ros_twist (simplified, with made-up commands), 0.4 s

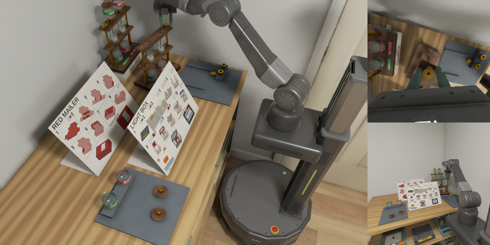R 730 -267 275, -1 0 -100, -95 -33 1, 35. Base. Camera 162 1042 1165, 22 -61 -76, -94 -34 0

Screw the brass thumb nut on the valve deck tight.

twist: {linear: {x: 0.001, y: 0.002, z: 0.000}, angular: {x: 0.01, y: 0.01, z: 1.16}}
gripper: {position: 0.020}
cmd_vel: {linear: {x: 0.000, y: 0.000}, angular: {z: 0.000}}
